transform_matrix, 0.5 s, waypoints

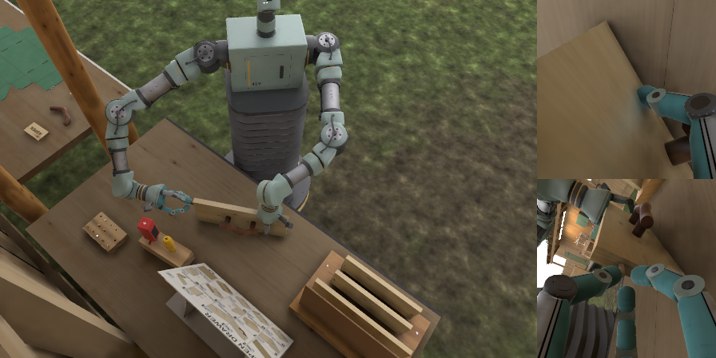R 465 -340 874, 31 95 -9, -2 -9 -100, 12, tips 0 -14 147, 12 7 146, -12 7 146. L 555 -42 820, 1 -1 -100, 95 -30 1, 11, tips 0 19 145, 4 -9 140, -5 -9 140. Base. Camera 1151 -135 2141, -51 7 -86, 11 99 2
right matrix: 0.951 -0.020 0.307 0.465 -0.308 -0.086 0.947 -0.340 0.008 -0.996 -0.088 0.874; gripper: 0.012; thumb: 0.000 -0.014 0.147; index: 0.012 0.007 0.146; middle: -0.012 0.007 0.146
left matrix: 0.296 0.955 0.008 0.555 0.955 -0.296 -0.008 -0.042 -0.005 0.010 -1.000 0.820; gripper: 0.011; thumb: 0.000 0.019 0.145; index: 0.004 -0.009 0.140; middle: -0.005 -0.009 0.140
base: 0.000 0.000 0.000

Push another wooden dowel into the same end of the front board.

right matrix: 0.951 -0.022 0.307 0.465 -0.308 -0.086 0.948 -0.341 0.006 -0.996 -0.088 0.873; gripper: 0.000; thumb: 0.000 0.009 0.135; index: -0.007 -0.004 0.132; middle: 0.007 -0.004 0.132
left matrix: 0.297 0.955 -0.004 0.552 0.955 -0.297 -0.004 -0.041 -0.005 -0.003 -1.000 0.804; gripper: 0.043; thumb: 0.000 -0.024 0.111; index: -0.028 0.017 0.099; middle: 0.028 0.016 0.098
